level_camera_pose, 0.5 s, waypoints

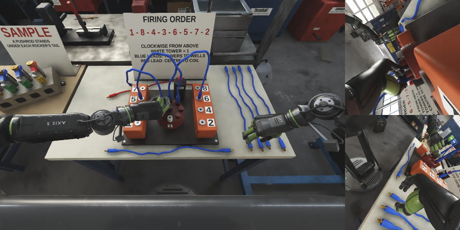R 318 517 219, 0 100 1, -100 0 0, 40, tips 15 19 124, 24 74 125, 6 74 125, -10 40 66, -21 39 59. L -47 437 352, 33 24 91, -94 -1 35, 8, tips 13 -37 123, 23 -60 126, 5 -60 125, -11 -43 56, -22 -41 51. Base. Head 0 57. Camera 1428, 0 84 54, 100 0 0
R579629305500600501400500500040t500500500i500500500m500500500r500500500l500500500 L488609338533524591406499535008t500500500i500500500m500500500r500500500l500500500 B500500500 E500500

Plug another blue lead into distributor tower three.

R579629305501600501400501500040i500501500 L488609338532520593406499533000t509458474i496527487m499524487l501501501
